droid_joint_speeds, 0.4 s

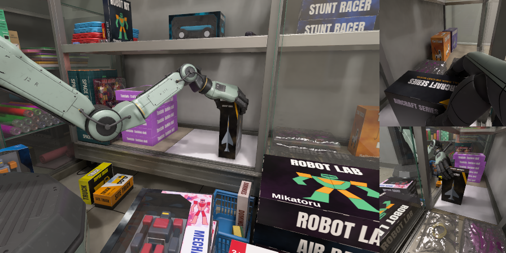R joints -14 41 78 -22 -63 69, 894 157 431, 54 36 -76, 70 -69 17, 70, tips 20 9 149, 27 99 150, 6 97 150, -16 96 145. Torso joints 8. Camera 368 -598 613, 38 88 -29, 92 -40 0

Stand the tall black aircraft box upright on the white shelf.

[0.00, -0.02, -0.03, -0.01, 0.05, 0.02, 0.52, 0.000, 0.000, 0.000, 0.000, 0.000, 0.000, 0.000, 0.000, 0.000, 0.000, 0.000, 0.000, 0.000]
